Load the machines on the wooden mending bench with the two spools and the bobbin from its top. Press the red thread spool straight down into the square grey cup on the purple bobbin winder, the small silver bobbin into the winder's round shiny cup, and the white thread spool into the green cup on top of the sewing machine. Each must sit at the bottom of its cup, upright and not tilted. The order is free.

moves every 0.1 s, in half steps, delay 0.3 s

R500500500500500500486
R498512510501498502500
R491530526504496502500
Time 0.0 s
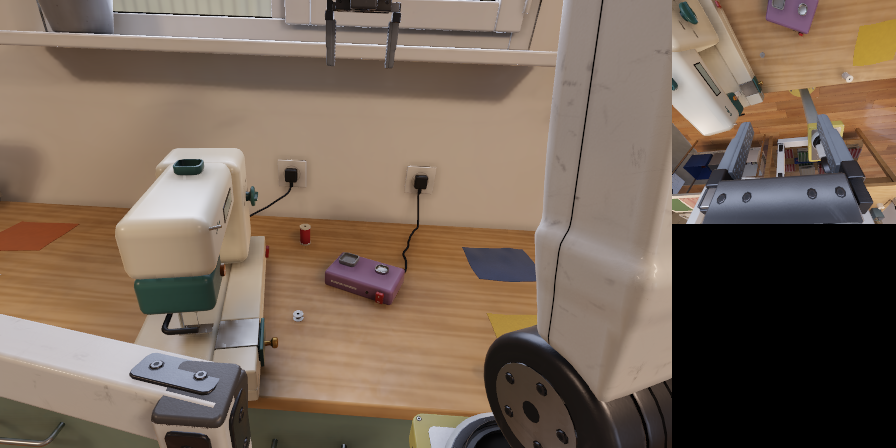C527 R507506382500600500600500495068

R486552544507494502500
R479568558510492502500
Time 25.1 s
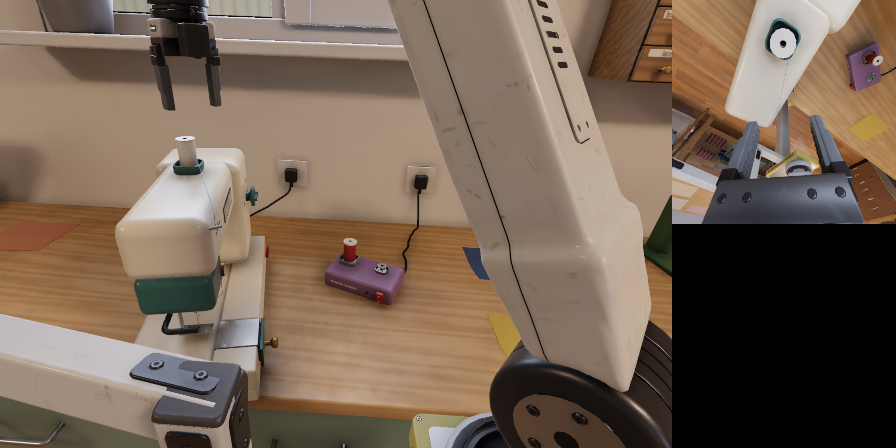C527 R450520377500600500572500570055

hold
hold
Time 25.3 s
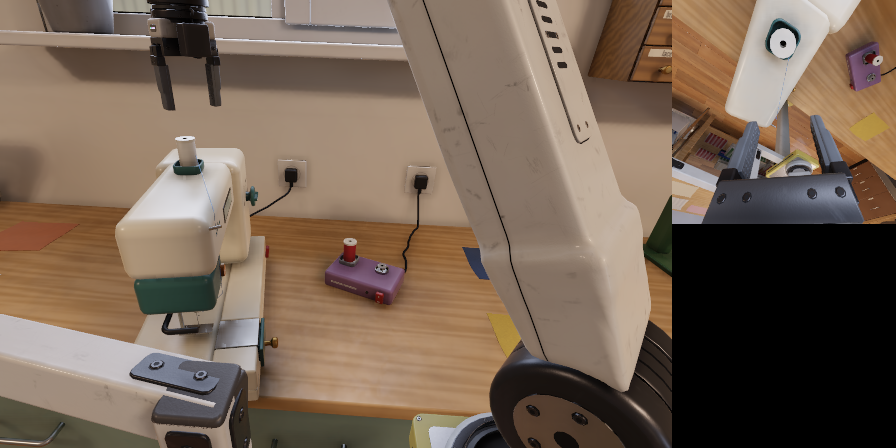C527 R450520377500600500572500570055

hold
hold
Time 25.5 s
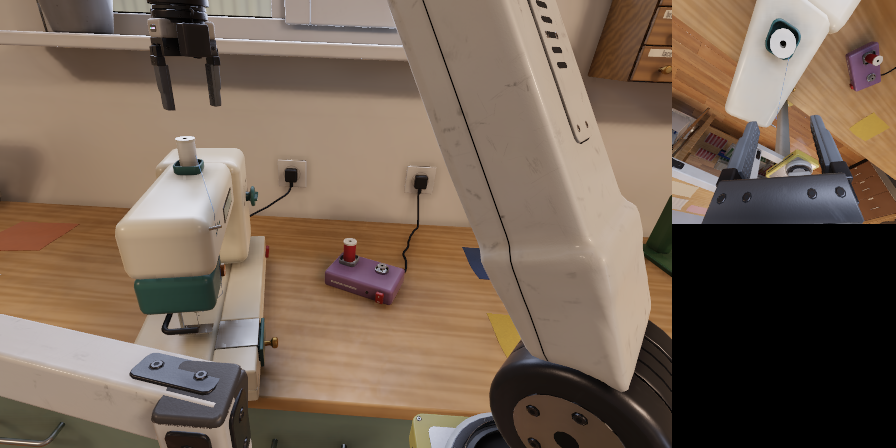C527 R450520377500600500572500570055

hold
hold
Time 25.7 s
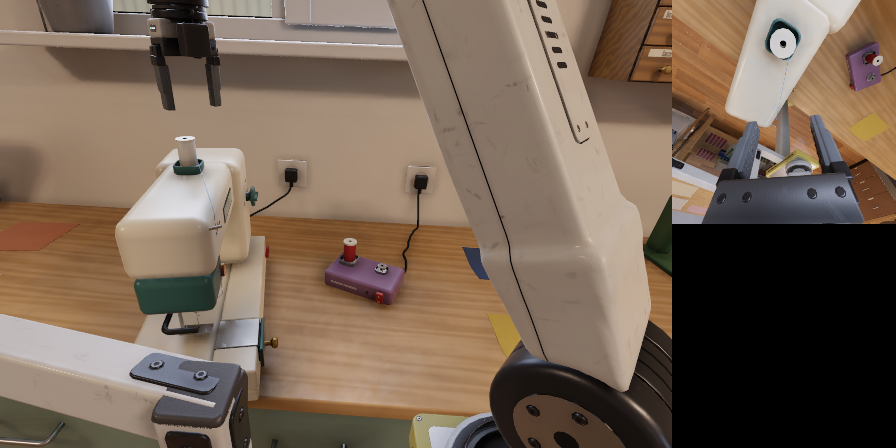C527 R450520377500600500572500570055

done
